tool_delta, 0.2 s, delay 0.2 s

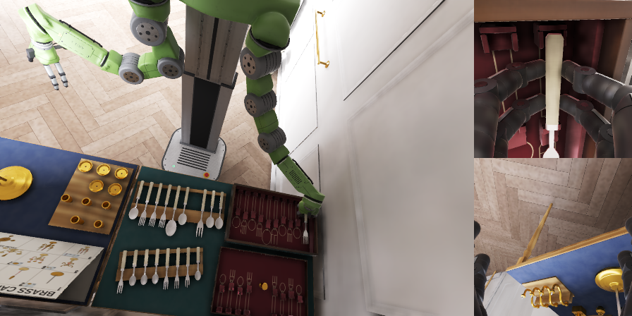R -613 839 719, -31 95 -2, 73 23 -65, 126, tips 18 -74 147, 18 74 147, -18 74 147, -18 -74 147. L 614 1068 240, 36 93 -5, 92 -36 -14, 8, tips 18 12 146, 18 -12 146, -18 -12 146, -18 12 146. Base. Camera 1100, 20 88 43, 97 -22 0

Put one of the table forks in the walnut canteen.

R500501499 L501503493500500500492t500489495i500516493m500515493r500484493 B500500500
